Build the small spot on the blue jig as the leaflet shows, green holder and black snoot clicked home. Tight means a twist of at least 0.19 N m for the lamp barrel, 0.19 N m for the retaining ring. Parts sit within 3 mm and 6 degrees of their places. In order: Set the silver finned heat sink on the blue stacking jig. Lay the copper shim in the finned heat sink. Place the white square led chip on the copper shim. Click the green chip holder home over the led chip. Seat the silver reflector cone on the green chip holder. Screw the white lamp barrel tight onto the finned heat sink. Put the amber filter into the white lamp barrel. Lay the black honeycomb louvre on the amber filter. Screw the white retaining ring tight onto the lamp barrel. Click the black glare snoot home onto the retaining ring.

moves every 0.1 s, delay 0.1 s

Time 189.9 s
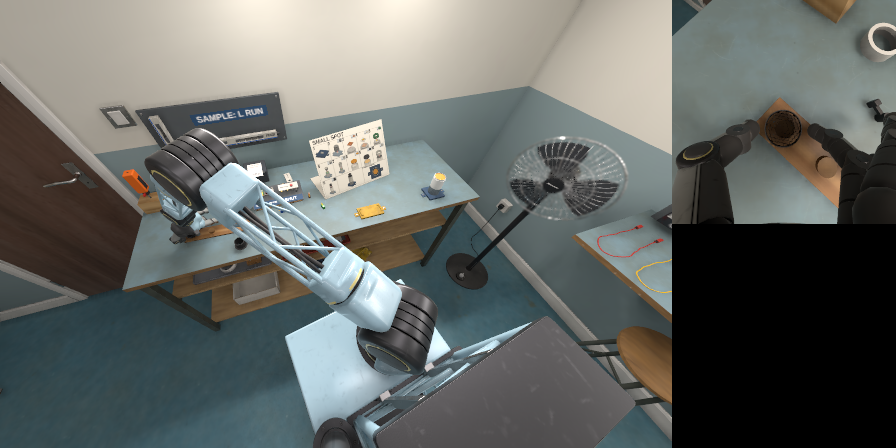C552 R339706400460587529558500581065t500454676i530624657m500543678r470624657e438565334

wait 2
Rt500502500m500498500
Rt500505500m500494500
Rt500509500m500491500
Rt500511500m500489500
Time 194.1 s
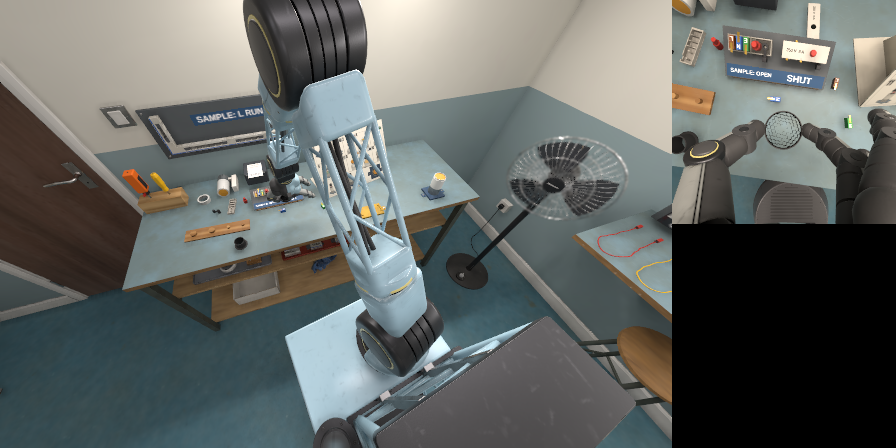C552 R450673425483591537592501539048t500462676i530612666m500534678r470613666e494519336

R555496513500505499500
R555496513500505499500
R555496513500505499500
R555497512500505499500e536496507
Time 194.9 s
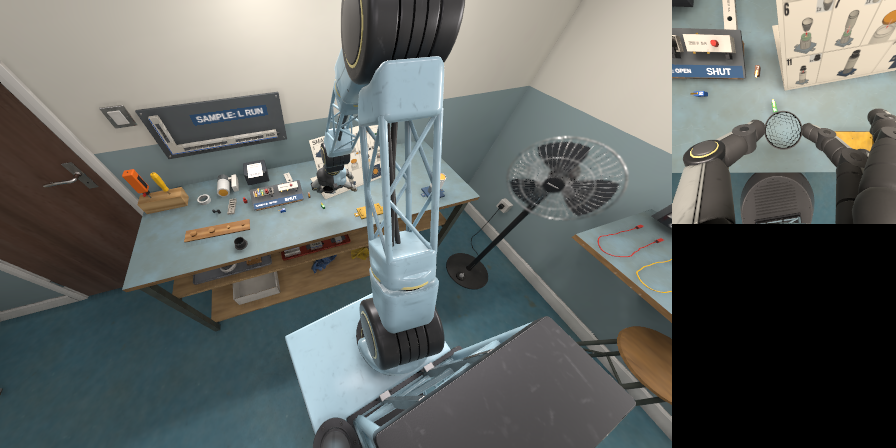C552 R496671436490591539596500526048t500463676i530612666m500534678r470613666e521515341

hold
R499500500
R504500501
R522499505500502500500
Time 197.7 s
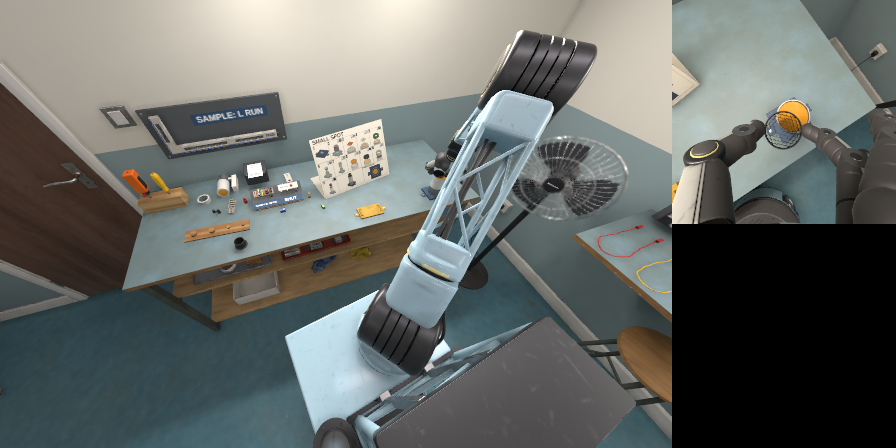C552 R628675466514587546595501470048t500463676i530612666m500534678r470613667e582536356

hold
R500500499
hold
hold
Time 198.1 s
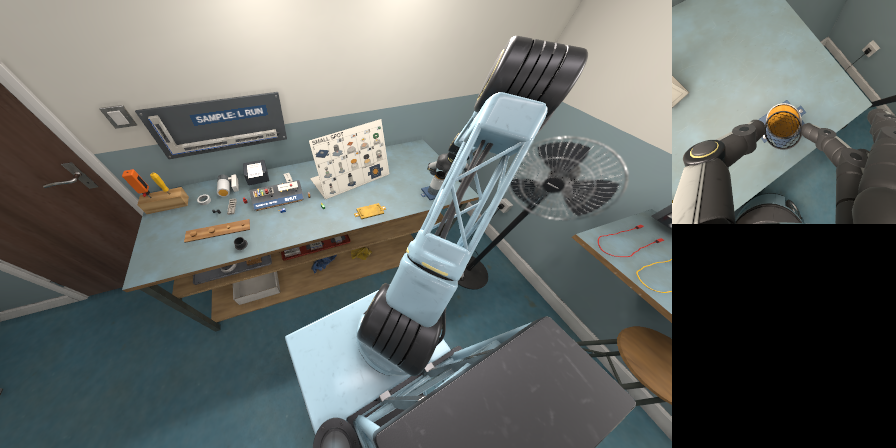C552 R630677467517587547594500465048t500463676i530612666m500534678r470613667e581537358

hold
hold
R502504505t500506498i500499501m500491498r500498501
R504509510t500507498i500495504m500490498r500494504
R504509509i500493505r500492505
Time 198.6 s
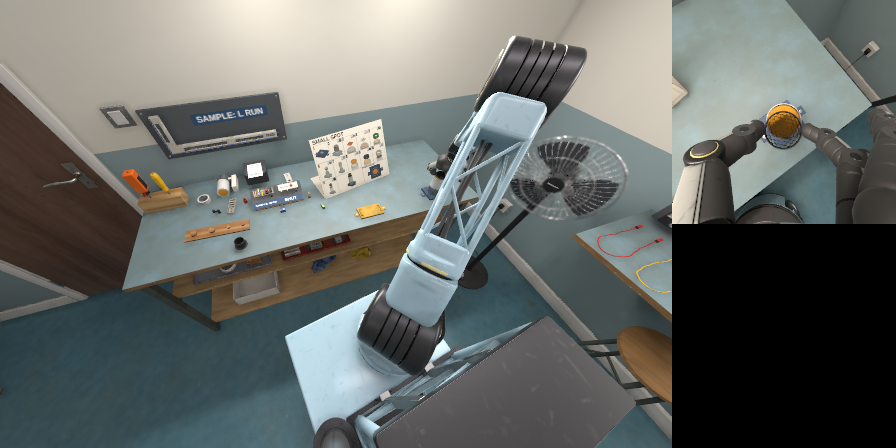C552 R631677468517586547594500465047t500463676i530612666m500533678r470612667e582538359

R501505505t500506499i500492505r500492505
R499502501i500492505r500492505
R499503500i500493504r500493504
R500503500
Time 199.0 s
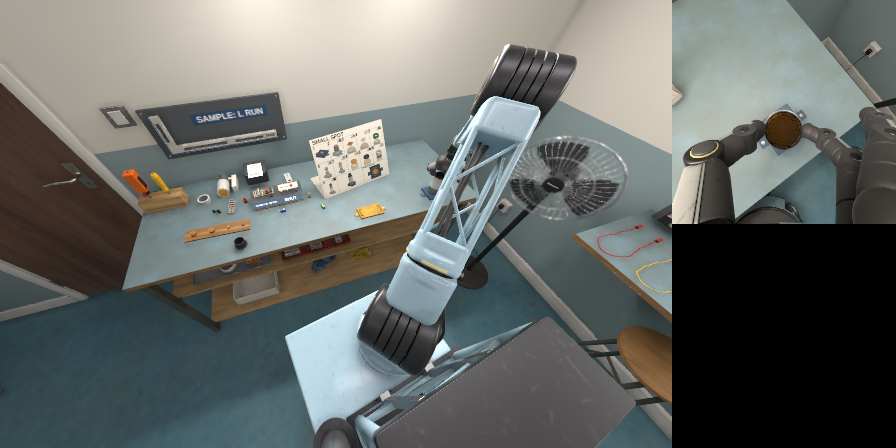C552 R632680470517587547594500466046t500463676i530603672m500534678r470603673e583541362

R500502500
Ri500497501r500498501
hold
Ri500497501
hold
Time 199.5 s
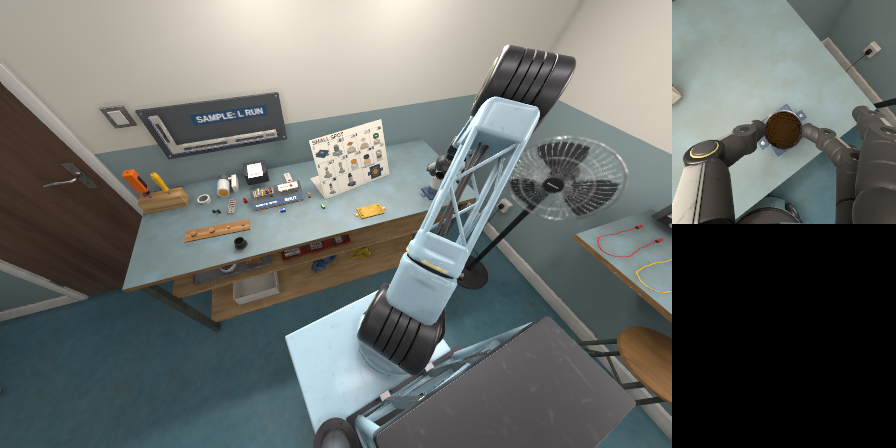C552 R632681470517586547594500465046t500463676i530596676m500534678r470597676e583541362

hold
R500502500t500503499m500495499
Rt500501500i500501500m500499500
Rt500499500m500501500
hold
R500502500t500499500m500501500
Rt500498500m500501500
hold
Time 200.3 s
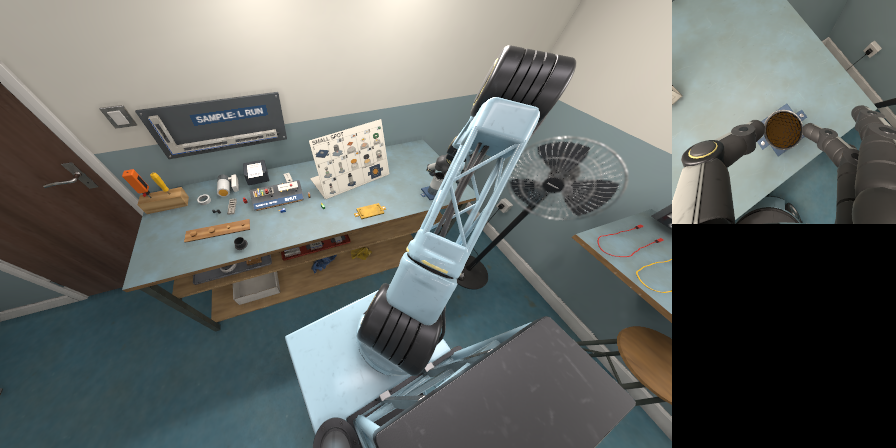C552 R632681470517587547594500465051t500462676i530597676m500536678r470597676e583541362

Rt500495500i500501499m500505500r500502499
Rt500493500i500514492m500507500r500514492
Ri500517490m500505500r500517490
Rt500498500i500516490m500501500r500516490
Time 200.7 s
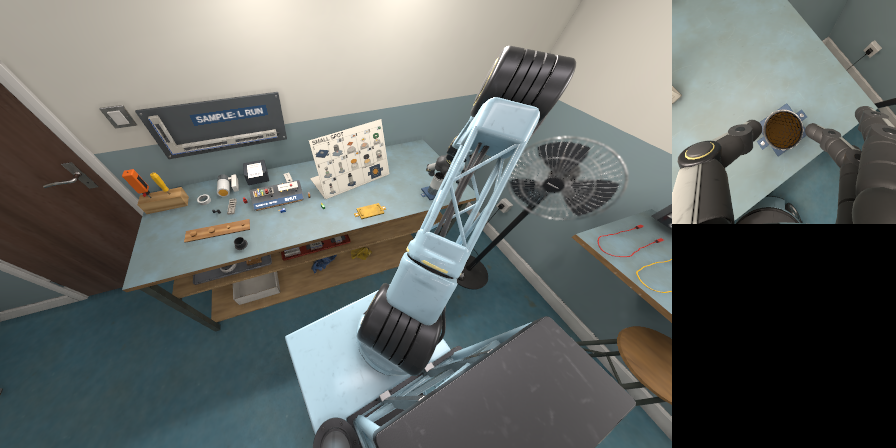C552 R632681470517587547594500465061t500457676i530604672m500541678r470605671e583541362

Rt500501501i500515489r500512491
Ri500511491r500509493
Rt500501500i500508494r500507494
Rr500505496
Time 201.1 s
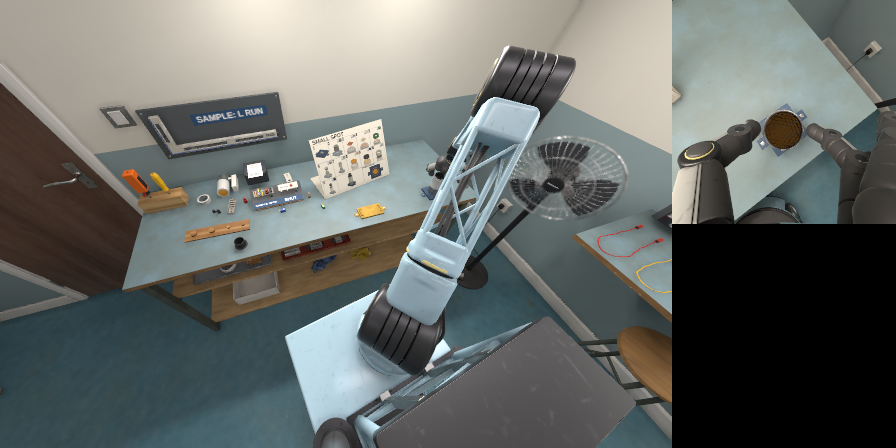C552 R632681470517587547594500465062t500456676i530622659m500541678r470621661e583541362

Rt500499500m500501500
R499497499t500496500m500504500
R498493497t500493500m500507500r500501499
R495487495498497499500r500502498
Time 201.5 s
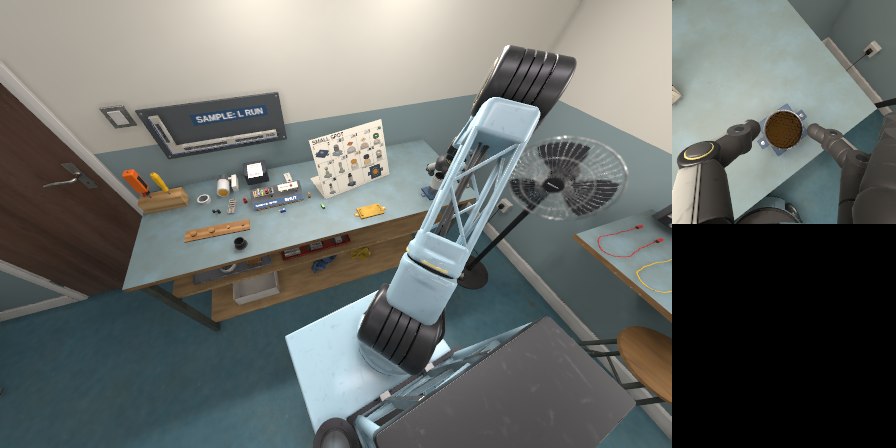C552 R631681470517587547594500465065t500455676i530624657m500543678r470623659e583541362

R489482493497493497500
R475482491494486494500e485483490
R461484490491479491500e478482491
R450489489490477490500
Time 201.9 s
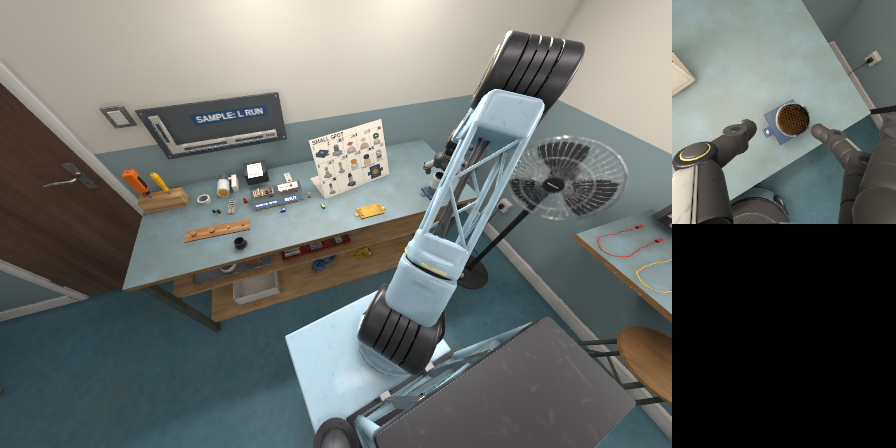C552 R624674467516588544598493480074t500450676i530624657m500548678r470623659e579536358

R445494490491479492500
R443497489492482494500
R443499489493485495500
R442500489495486496500
